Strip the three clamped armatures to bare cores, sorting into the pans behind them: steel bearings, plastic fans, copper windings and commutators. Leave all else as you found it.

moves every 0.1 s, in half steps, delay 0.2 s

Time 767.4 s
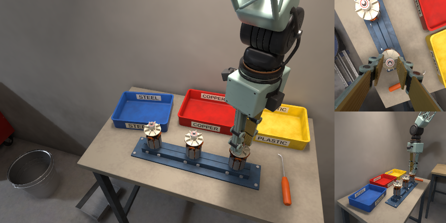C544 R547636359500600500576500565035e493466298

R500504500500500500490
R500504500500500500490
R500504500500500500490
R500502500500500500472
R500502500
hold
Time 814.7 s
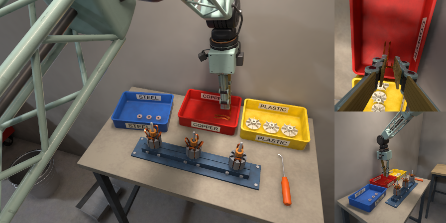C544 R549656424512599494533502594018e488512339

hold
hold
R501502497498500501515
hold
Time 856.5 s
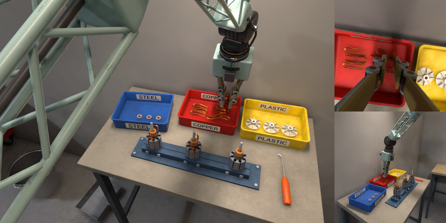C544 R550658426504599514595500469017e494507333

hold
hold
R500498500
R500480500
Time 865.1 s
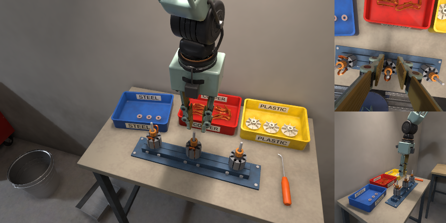C544 R515635376503600507594500467033e474461306

R485552452
R493552479
R498536494
R498518501496500501500
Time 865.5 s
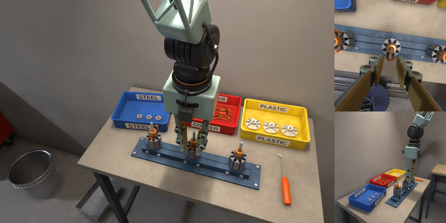C544 R511644362501600502594500467033e475460304

hold
hold
hold
R500500500500500500467
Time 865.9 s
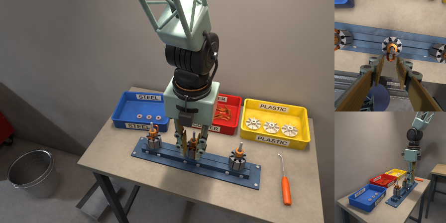C544 R511647362500600500594500467033e476463307

hold
hold
hold
hold
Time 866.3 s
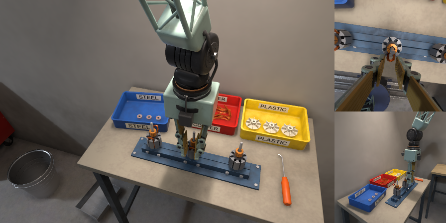C544 R511647362500600500594500467022e476463307

hold
R502492499
R502478499
R502454499
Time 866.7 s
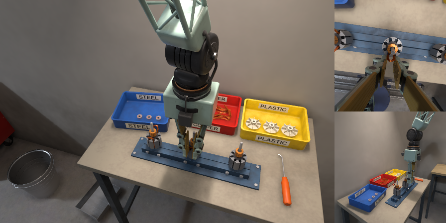C544 R510647362500600500594500467017e476464307

R502424499
R500400500
R501386502500500500500
R504388511500500500500
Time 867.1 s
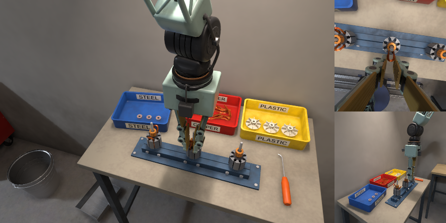C544 R511636362500600501594500467017e474459303

R511400528500500500500
R523422552502500499500
R534460580
R542498598504500499500
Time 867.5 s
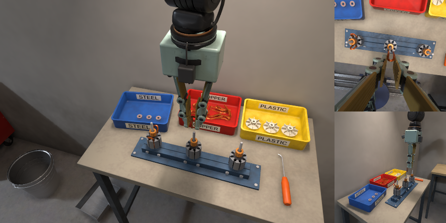C544 R512614366501600502594500467017e467448292

R543530604506500498500
R542548600510500497500
R541560596
R540568594510498497500
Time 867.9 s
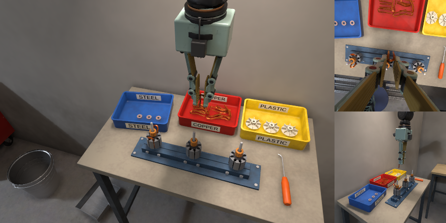C544 R520613385501600502594500467017e470455301

R539572590509498495500
R538576587511500494500
R535580585511500494500
R535584583
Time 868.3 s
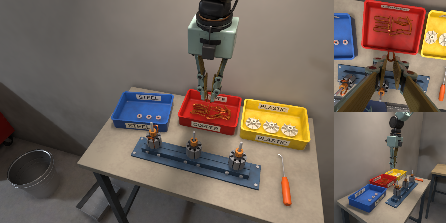C544 R528627404501600505595500467017e478471315

R534586581510500497500
R531586576510500497500
R528584569511500494500
R522578556
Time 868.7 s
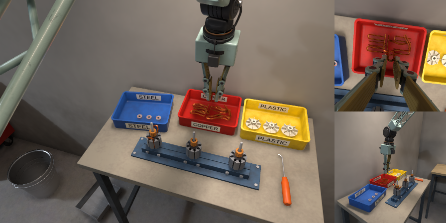C544 R536643421502600508594501467017e484490328

R514564531507500496500
R506542513
R501522502
hold
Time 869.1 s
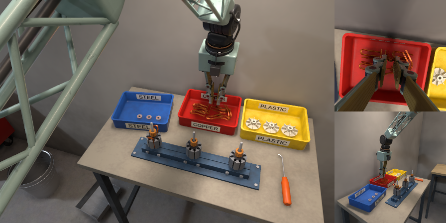C544 R540657431504599512595500467017e487506336

hold
hold
hold
hold
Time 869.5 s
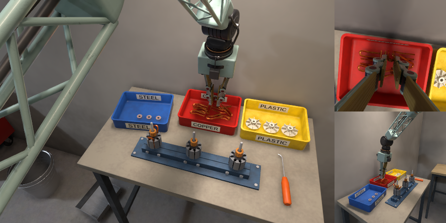C544 R539658431505599513594500467017e487505336

R502506499500500500516
hold
hold
hold
